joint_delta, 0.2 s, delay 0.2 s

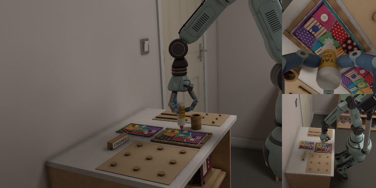R joints -12 5 121 -3 43 4, 355 79 912, 0 0 -100, 98 18 0, 28, tips 0 -23 132, 19 11 132, -18 10 132. Torso joints 194. Base. Camera 51 1199 1253, 38 -90 -22, -93 -37 -7

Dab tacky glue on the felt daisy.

R509483499504518487485t500502499i496498498m504499498 B500500500
